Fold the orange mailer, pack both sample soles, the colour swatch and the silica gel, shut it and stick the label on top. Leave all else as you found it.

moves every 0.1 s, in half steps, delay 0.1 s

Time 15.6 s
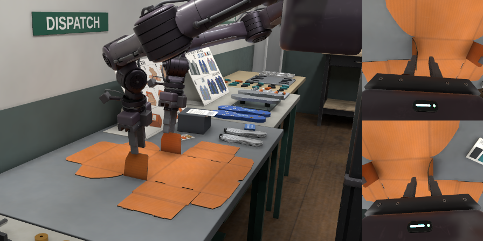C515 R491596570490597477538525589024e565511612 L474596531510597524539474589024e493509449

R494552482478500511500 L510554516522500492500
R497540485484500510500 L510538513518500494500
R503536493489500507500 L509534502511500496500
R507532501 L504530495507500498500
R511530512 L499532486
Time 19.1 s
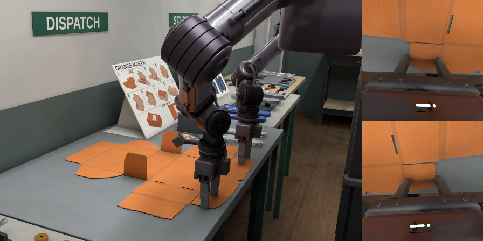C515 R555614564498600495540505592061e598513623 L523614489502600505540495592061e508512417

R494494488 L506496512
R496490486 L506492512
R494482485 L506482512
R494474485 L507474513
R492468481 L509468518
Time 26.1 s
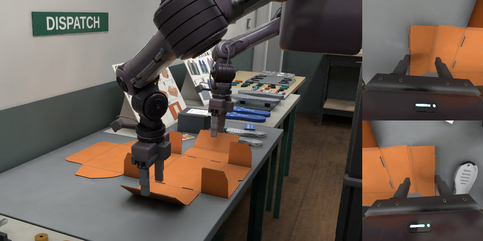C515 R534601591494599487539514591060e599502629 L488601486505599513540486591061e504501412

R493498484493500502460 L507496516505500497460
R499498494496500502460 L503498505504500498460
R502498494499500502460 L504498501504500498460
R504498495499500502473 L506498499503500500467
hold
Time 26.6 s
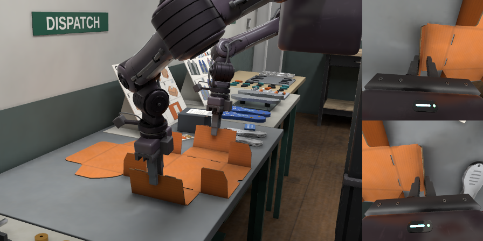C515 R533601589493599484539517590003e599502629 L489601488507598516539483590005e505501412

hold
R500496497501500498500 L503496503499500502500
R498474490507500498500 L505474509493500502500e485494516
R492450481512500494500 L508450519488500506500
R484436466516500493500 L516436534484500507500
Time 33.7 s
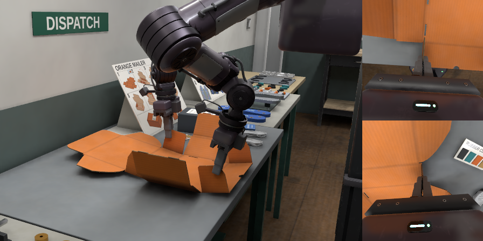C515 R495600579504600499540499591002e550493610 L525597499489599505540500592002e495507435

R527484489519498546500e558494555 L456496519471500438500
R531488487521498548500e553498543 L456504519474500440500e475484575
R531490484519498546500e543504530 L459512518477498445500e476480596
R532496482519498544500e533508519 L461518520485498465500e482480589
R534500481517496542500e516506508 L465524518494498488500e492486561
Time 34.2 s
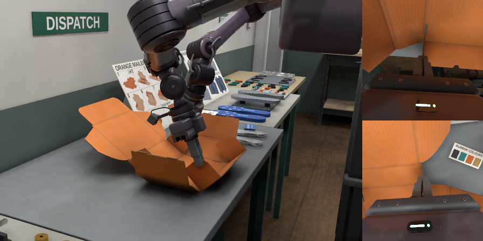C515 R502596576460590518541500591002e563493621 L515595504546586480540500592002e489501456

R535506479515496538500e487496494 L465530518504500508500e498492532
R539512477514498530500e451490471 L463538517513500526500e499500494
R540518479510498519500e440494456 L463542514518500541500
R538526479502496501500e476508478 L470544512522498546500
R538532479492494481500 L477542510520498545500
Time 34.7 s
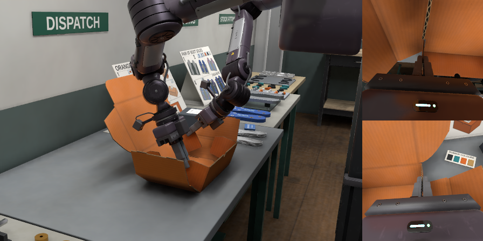C515 R510596572433568531542500591002e553490614 L506600508536592484541500591003e488499455

R538538479485494467500 L487536507517500539500
R535540482483494463500 L493530505515500533500
R528538484482494462500 L499526502509500520500
R523536488483494463500 L499530502
R515528491487494474500
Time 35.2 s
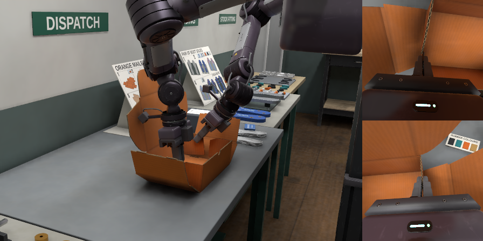C515 R517601569450583523542500591003e568499621 L503603509515599493540500591002e488499450

L504526498
hold
hold
R503516497498498493507 L508516496502500507507
R501516498 L508510496504500508500
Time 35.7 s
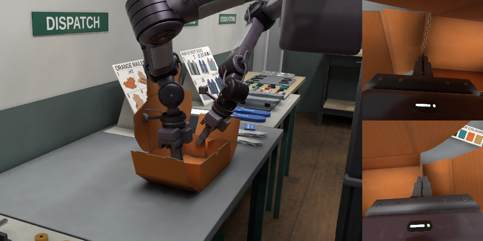C515 R518602569455587521541500591002e569500621 L502604510513599495540500591002e488500449

R501516498 L508506496505500509500
R501518498 L508504496504500508500
R500522500 L507500498504500508500
R496522502 L504496498
R497526503498498496507 L503498500502502504500
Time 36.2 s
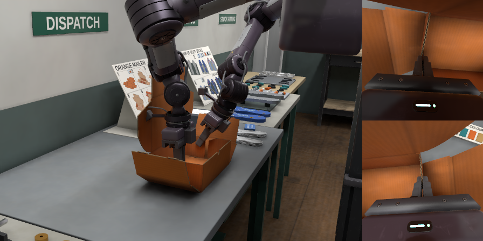C515 R518603568456587520541500591003e569500621 L503603509506600498540500592003e488499446

R496532505
R496538505
R496542505 L501502498
R498542506
R499542507
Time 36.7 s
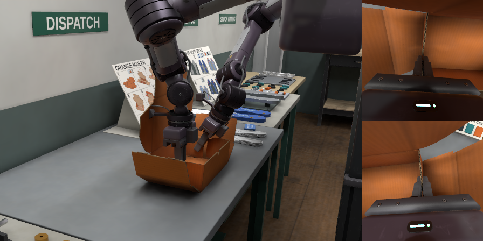C515 R516609569457588519541500591003e567502619 L503603509505600498540500592003e488499446

R501534506
R501532506
R498526506504500508500
R497522507507500511500
R495516509507500513500
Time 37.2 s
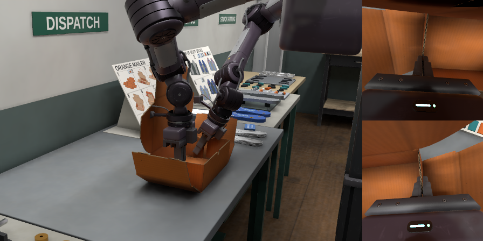C515 R516610569458589518540500591003e567503619 L503603509505600498540500592003e488499446

R495510509509500515500
hold
hold
R498512506
hold
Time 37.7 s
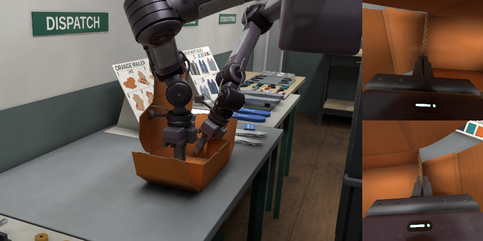C515 R516609569455587520541500591003e567502619 L503603509505600498540500592003e488499446

R498514506505498509500 L503500500502502501518
hold
hold
hold
hold
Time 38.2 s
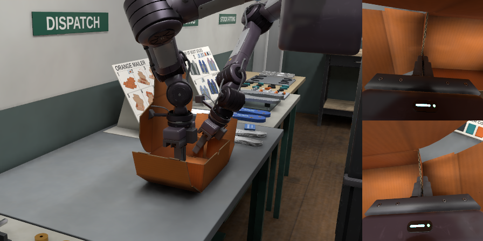C515 R516609569455587520541500591003e567502619 L503603509505600498540500592010e488499446

hold
L500492500
L499454494502500504500
L494412488504498508500
L480398471507500516500e497446446
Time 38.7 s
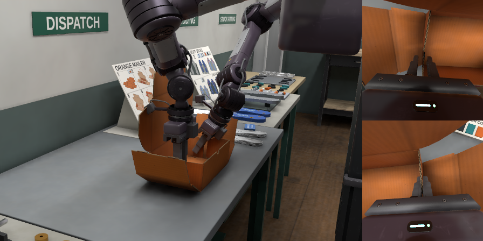C515 R516609569455587520541501591003e567502619 L503593507502600500540499592021e488495441

L463404457511500524520e506440423
L445424437515498525500e529446385
L432448422521498525500e562452354
L431476413526498519500e595460348
L434496413528498513535e615470364
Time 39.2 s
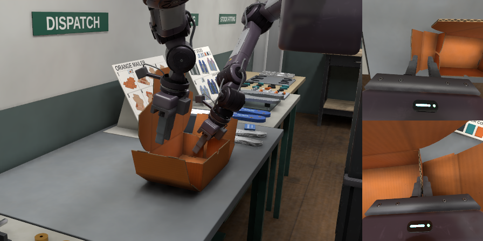C515 R516609569455587520541500591003e567502619 L488576489481597517539492592039e501480408

L436518417527498511500e609478398
L441538426525498510500
L463566454515498507500
L485588480505500504500
L498564499
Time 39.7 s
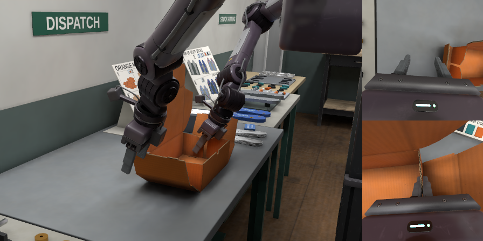C515 R516609569455587520541500591003e567502619 L475589473473591532539479590060e516479395

L503524503
hold
hold
hold
L500500503
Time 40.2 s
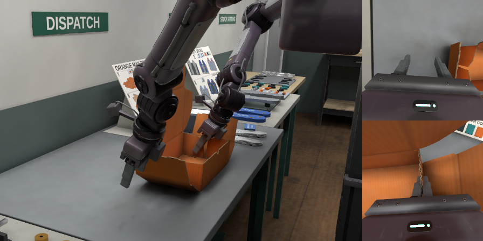C515 R516609569455587520541500591003e567502619 L475592473473591533539479590060e515480395

L506500515
L517498537
L527492558
L533486571
L533480573e463514537
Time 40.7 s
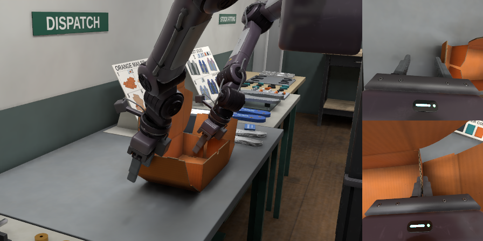C515 R516609569455587520541500591003e567502619 L480591484473591533539479590060e510483400

L533480573e460512540
L533482571e463518542
L533488568e462518544
L532494565e463520552
L531500564500500500500e466524555
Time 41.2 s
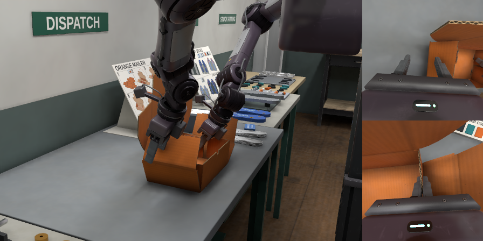C515 R516609569455587520541500591003e567502619 L488587503473591533539479590060e499488412

L529508557e470524553
L523514547
L518520535500500500497
L514526527
L511530522500502500491
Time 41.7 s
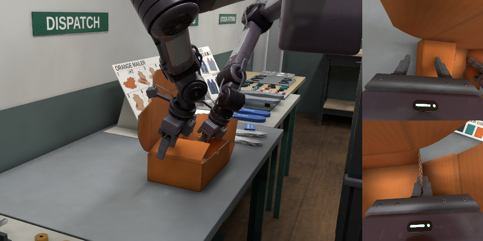C515 R516609569455587520541500591003e567502619 L493592514473590533539479590060e494494424

L509534518
L507536508497500500492
L502536501
L499534494494500501488e496510517
L496532489489500504500e494510523
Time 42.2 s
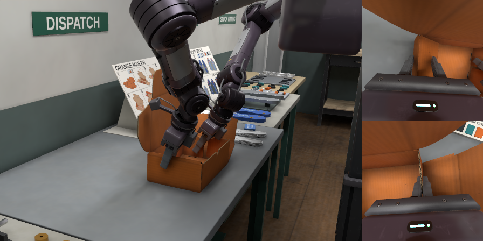C515 R516609569454587520540500591003e567502619 L494601516473591531539481590031e493499429

L496530492487500507490e494514526
L496532492484500507492e495518532
L496536492484500507493
L495540491482500506500
L498530490485500506486
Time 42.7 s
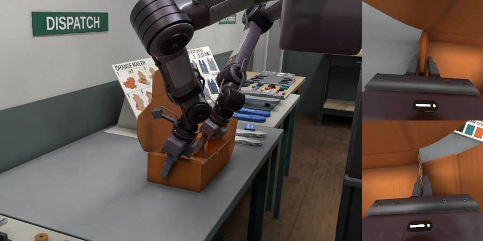C515 R516609569454587520541500591003e567502619 L493609515467593519540495591023e493504437

L498514493491500505500
hold
L501504496497500500494
L500502497
L501502498500500500500
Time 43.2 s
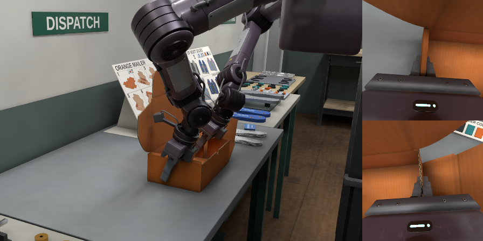C515 R516609569454587520540500592003e567502619 L493610514465593515540500592009e493506439

hold
hold
hold
L501510498
L501516498
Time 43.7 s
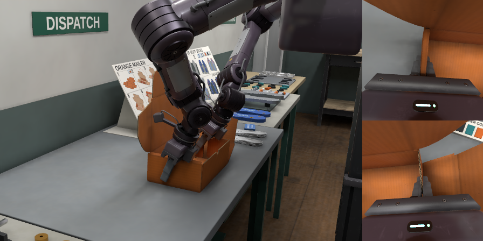C515 R516609569454587520540500592003e567502619 L493610514465593515540500592009e493506439

L501522498
L501530498
L501534498
L501538498
L501538498
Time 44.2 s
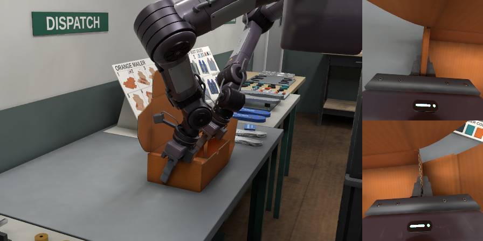C515 R516609569454587520540500591003e567502619 L493611514465593515540500592010e493507440

hold
hold
hold
hold
R499502502500500500500
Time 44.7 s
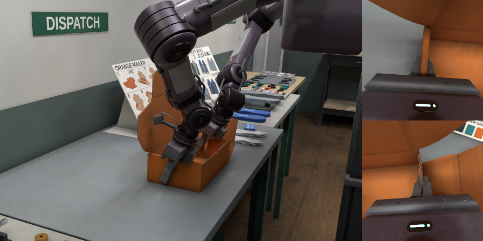C515 R516609569454587520540500591003e567502619 L493612514466593515540500592009e493507440

hold
hold
hold
R500500500500500500500
hold
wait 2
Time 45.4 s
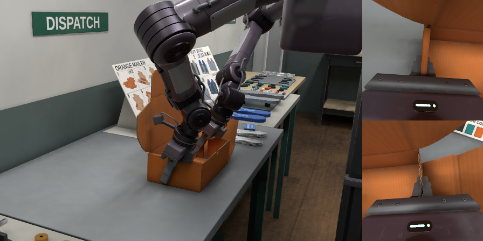C515 R516609569455587520541500591003e567502619 L493612514466593515540500592009e493507440

hold
R500500500500500500517
hold
hold
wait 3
R507480498503498505500 L500526500
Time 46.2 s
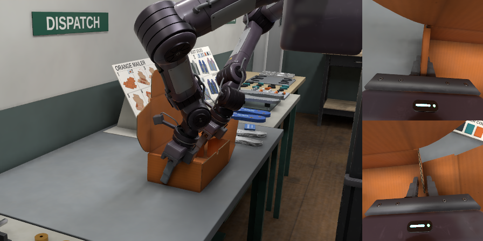C515 R516609569455587520541500591020e567502619 L493612514466593514540500592009e493507440

R527446489502498501500 L500520500
R544420484495504493500 L500512500
R547406487490508490500 L500506500
R542408503484526495500 L500504500
R530420532473562501500e555498521
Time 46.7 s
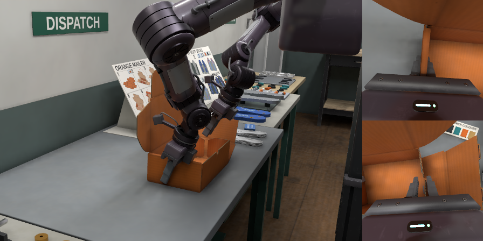C515 R526588567459590517548505587020e580500626 L493612514466593515540500592009e493507439

R523436555462586505520e558480521
R518448561458594507500
R518464561457594509500
R516478559458594510500
R514490555458594510500
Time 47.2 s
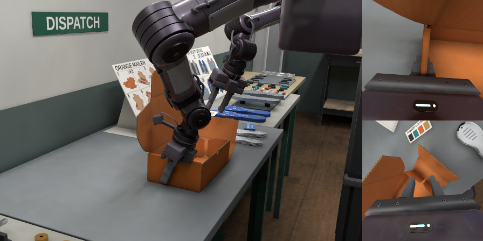C515 R530575583466593513594533513040e600492632 L493612514466593515540500592009e493507439

R513498554457594509500
R511500556457592512500
R513500557459592513500
R514502555458592510500
R513504554457592512500
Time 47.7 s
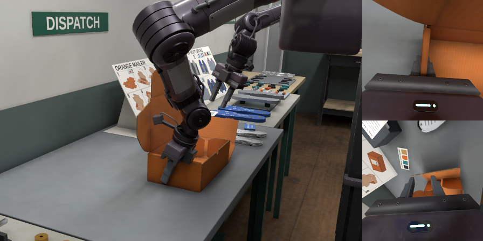C515 R534575599465593505559526424040e619482632 L493612514466593515540500592009e493507439

R511512550457592512520
R507526542457590509500
R503550531455590507500
R499580517454590506500
R501580506461572504500
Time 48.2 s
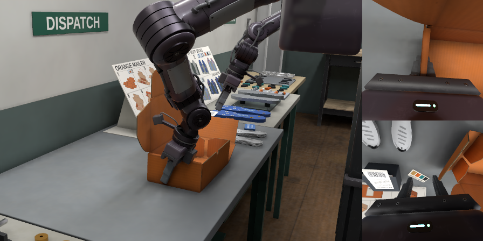C515 R535587609459591499476488404060e623481631 L493612514466593515540500592009e493507439

R501542498480536502500
hold
hold
hold
hold
